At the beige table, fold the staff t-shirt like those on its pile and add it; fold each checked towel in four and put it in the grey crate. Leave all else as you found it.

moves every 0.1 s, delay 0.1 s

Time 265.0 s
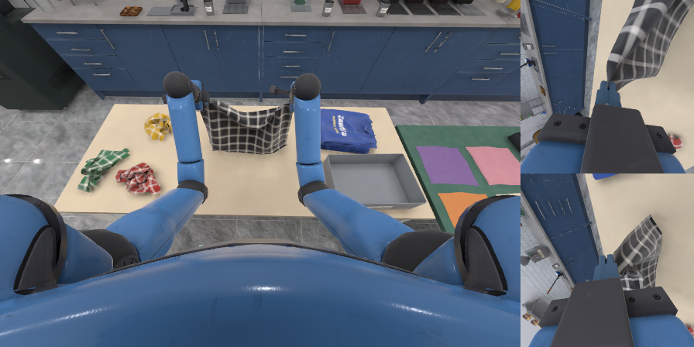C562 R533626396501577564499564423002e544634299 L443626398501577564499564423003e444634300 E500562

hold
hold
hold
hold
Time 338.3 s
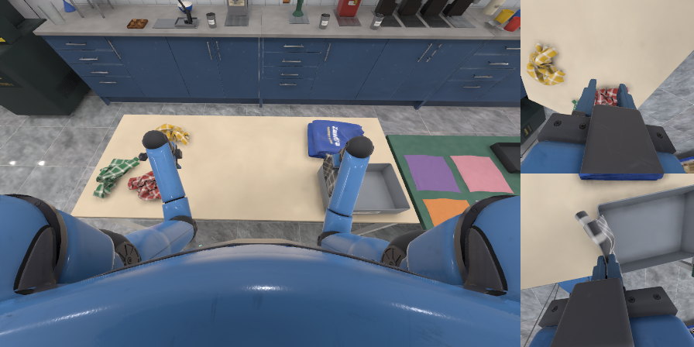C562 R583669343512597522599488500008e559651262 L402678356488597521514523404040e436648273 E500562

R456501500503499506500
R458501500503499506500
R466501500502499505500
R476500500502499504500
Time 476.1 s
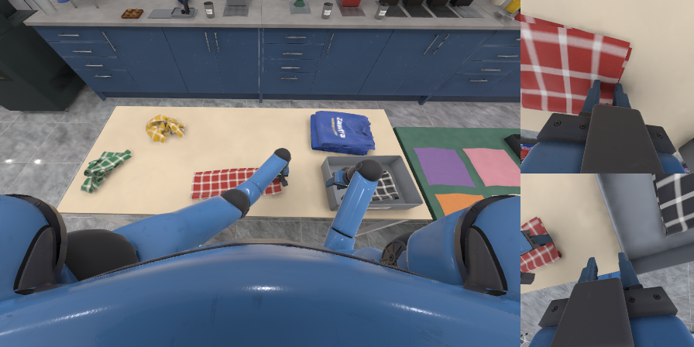C562 R582680328490597521597514482041e556653248 L522717352497600500600503504026e479633291 E500562

L498503499500500501497
hold
L497502498500500500497
hold
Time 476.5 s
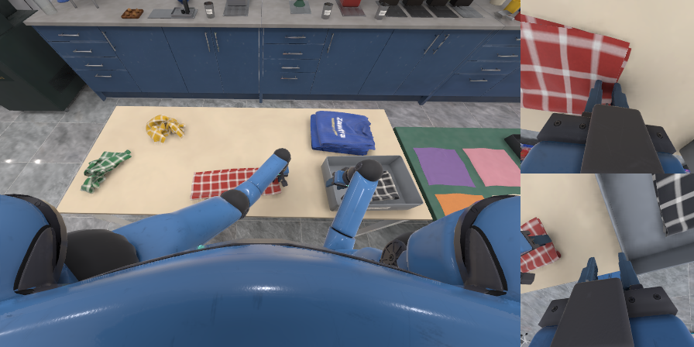C562 R582680328490597521597514482041e556653248 L522717352497600501600503504021e479633290 E500562

L497502499499500501497
hold
L498502499500500500497
L497502499
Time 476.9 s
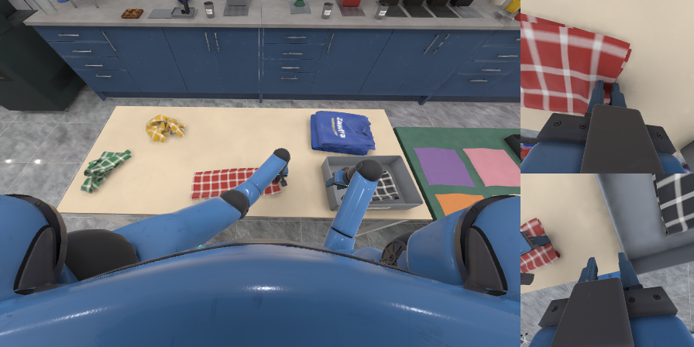C562 R582680328490597521597514482041e556653248 L521717352497600500600503504016e479634290 E500562

L497502499500500501497
hold
L498502499500500500497
L497502499
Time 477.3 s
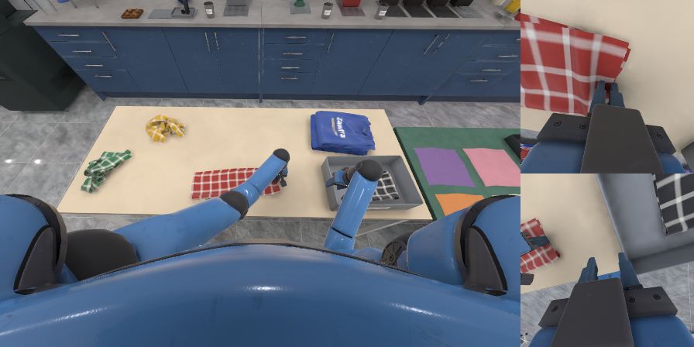C562 R582680328490597521597514482041e556653248 L520717352496600501600503504011e478634290 E500562

L497502499499500501497
hold
L498502499500500500500
hold
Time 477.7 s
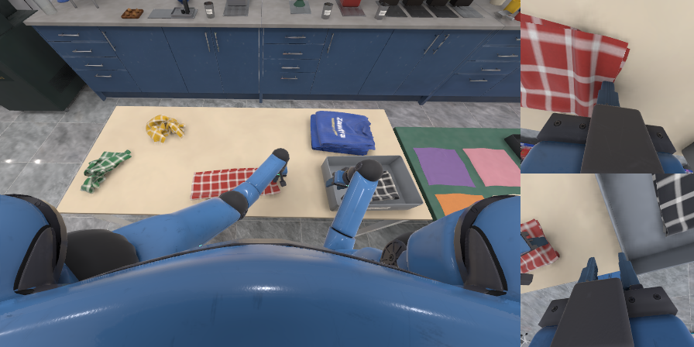C562 R582680328490597521597514482041e556653248 L520717352496600500600504504000e478634290 E500562

hold
L499502499
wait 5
L497494499
L495486499
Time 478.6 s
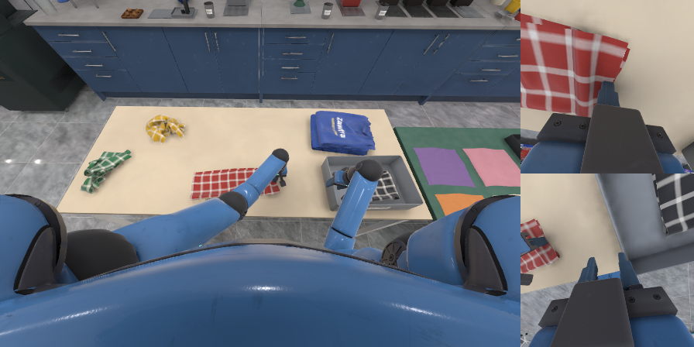C562 R582680328490597521597514482041e556653248 L520717352497600501600503504000e478635289 E500562

L496481500
L496480500
L496481499
L496483499
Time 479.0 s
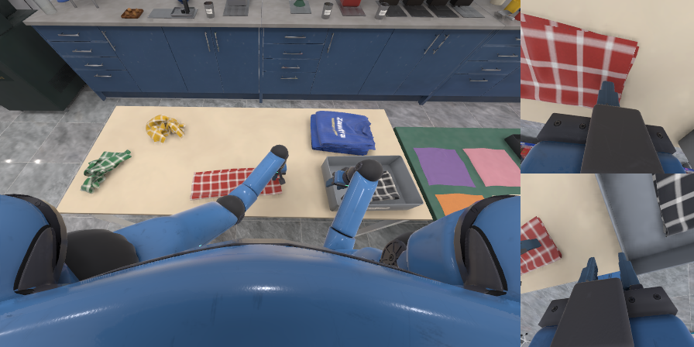C562 R582680328490597521597514482041e556653248 L518710352497600501600503504000e475637286 E500562

L498489500
hold
L500500500
hold
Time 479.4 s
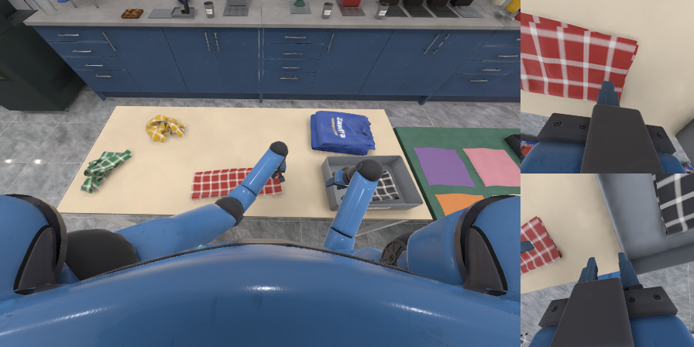C562 R582680328490597521597514482041e556653248 L517705352497600500600503504000e474638285 E500562

R499500500500500500540 L498499500500501500540
R494500501500499500540 L489495500
R487501503500498500540 L478491500501502500500
R478501505500498500540 L465486500502504499500
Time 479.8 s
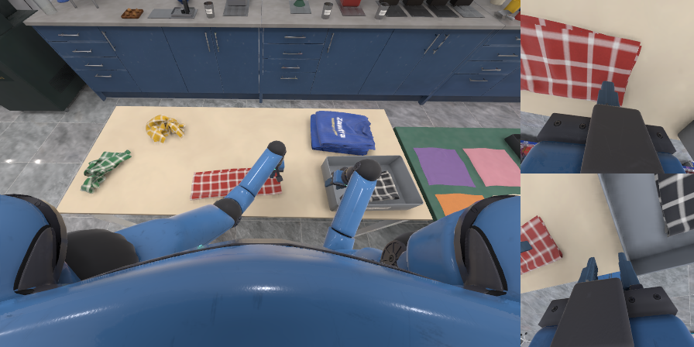C562 R580680328490597521598514483046e556653248 L513703352497600501600503503005e473639285 E500562

R472501506500497499540 L454482501502505499500
R470501506501497499527 L450481501502506499500
R470501507501497500500 L450481501503506499500
R470502508500496500500 L450481501503506500500
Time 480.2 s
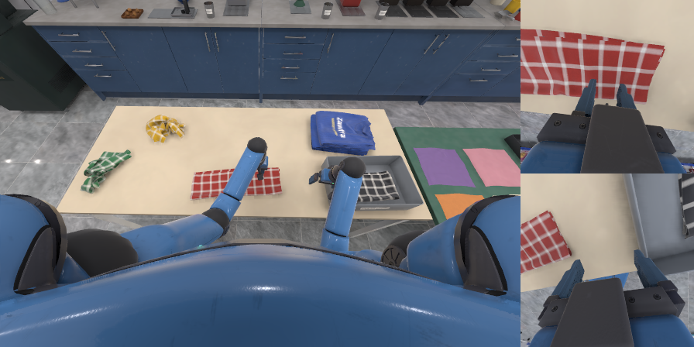C562 R568681331490597521598512487094e555653247 L494695352499600505600501495040e463645278 E500562

R469502508500496499500 L450482501502506500500
R463504509499497499500 L449486503502507501500
R457506511497497499500 L447490504503507503500
R455506512496496499500 L446492504503507503500
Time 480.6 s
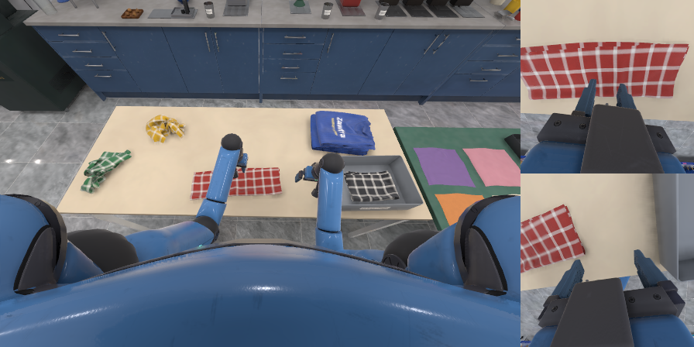C562 R552683335491598519599511492094e554653248 L471688353500600509599502485040e454648273 E500562

R455506512497496499500 L446493504503508503500
R455506511497496499500 L446492504503508503500
R455506511497496500500 L447492504503508503500
R456506511497496499500 L447492504503508504500
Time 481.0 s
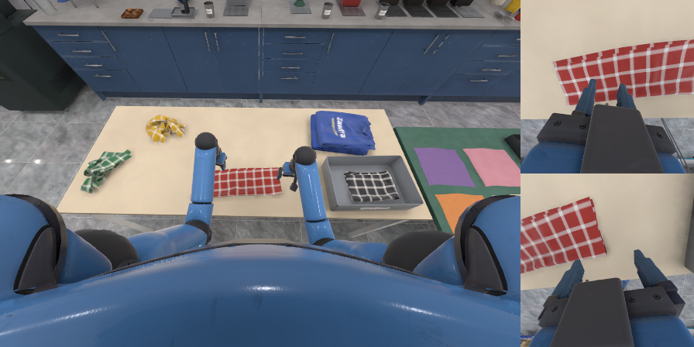C562 R532686340493599513600508498094e552652257 L447685354497599514596506473040e448649270 E500562

R455507511496496499500 L447492504503507504500
R453511509497497499500 L447494505502506503500
R452515507498498499500 L447496506501506504500
R452518506498498499500 L447497506501505504500
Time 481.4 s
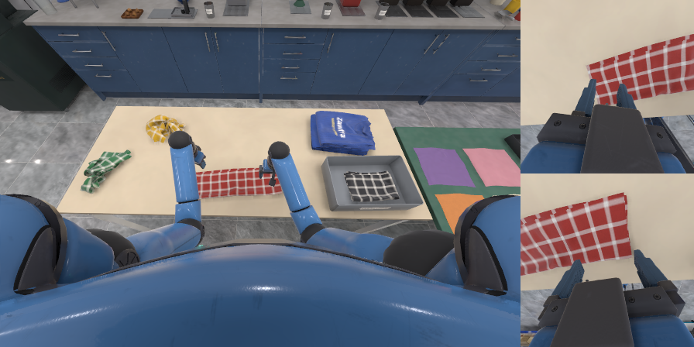C562 R511690344495600508600505503094e545650267 L423682356495598518592512463040e442649271 E500562

R452518505498498499500 L447497506501504504500
R451518505498498498500 L447497506501504504500
R451518505498498498500 L448496506501505504500
R451518506499498499500 L447497507500505504500
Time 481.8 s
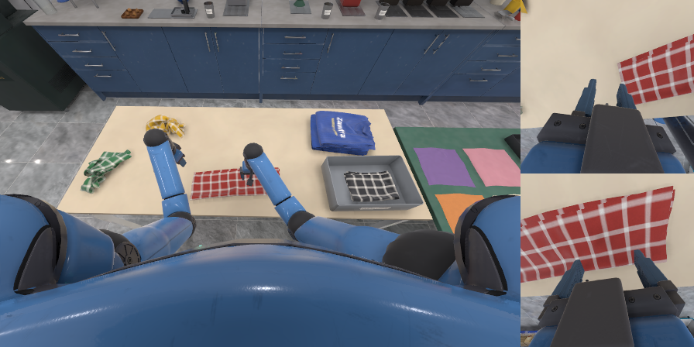C562 R489699347498600504600502506094e535645276 L400681359491598520588517456040e435646276 E500562

R453518506499498499500 L449497506500504504500
R462514505499499499500 L459497505501503504500
R473509503499499500500 L471498503501502503500
R487504502 L486498501
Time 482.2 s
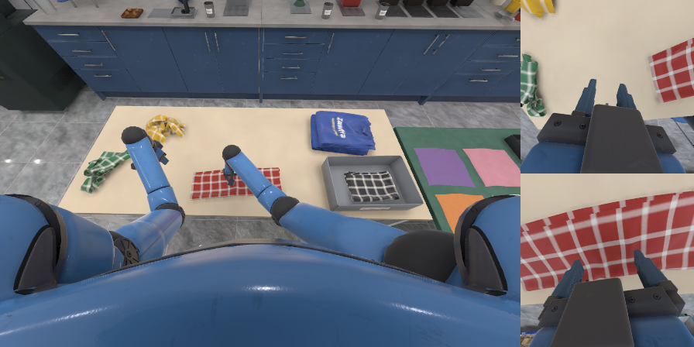C563 R471706349501600502600499508094e522636285 L380680361487597521585522451040e426642281 E500562

R497501500 L497498500
hold
hold
hold
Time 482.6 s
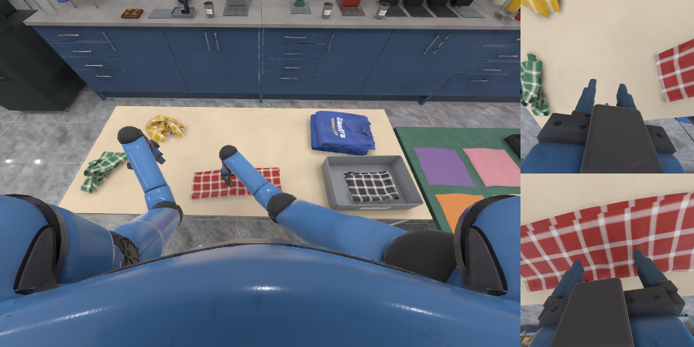C562 R468706349500600502600500508094e518634288 L377680362486597521584522451040e424641282 E500562

hold
hold
hold
hold
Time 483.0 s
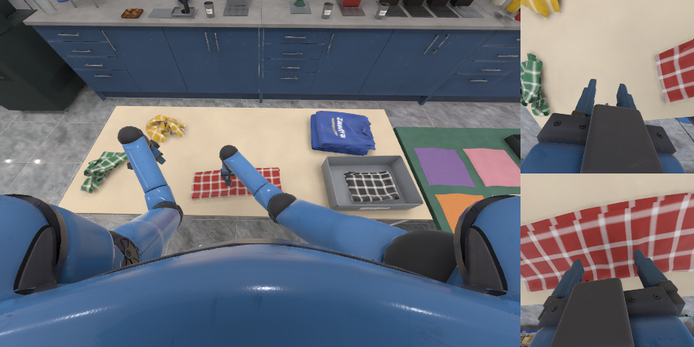C562 R468707349500600502600500508094e519634287 L377680362486597521584522451040e425641282 E500562

R500503500
R499507500500501499500
R498511500499501499500
R498515500499501500500
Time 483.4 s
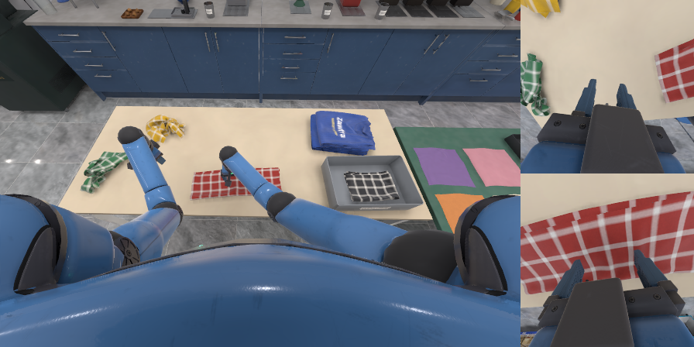C562 R468709349500600502600499508094e518633288 L377680362486597521584523451040e424642282 E500562

R498516500
R499515499
R500512500
R501509500
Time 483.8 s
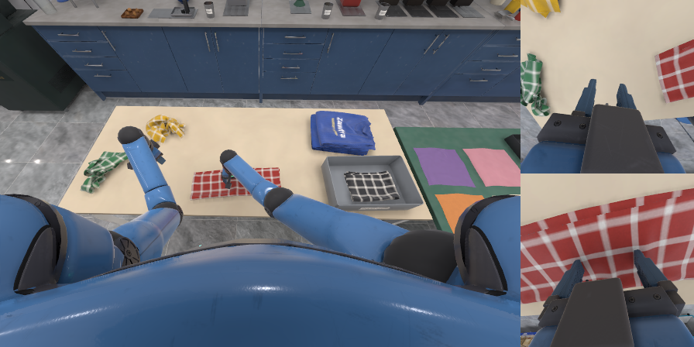C562 R467716349500600501600500507094e516630291 L377680362486597521584523451040e424642282 E500562

hold
hold
hold
R500502499500500500497
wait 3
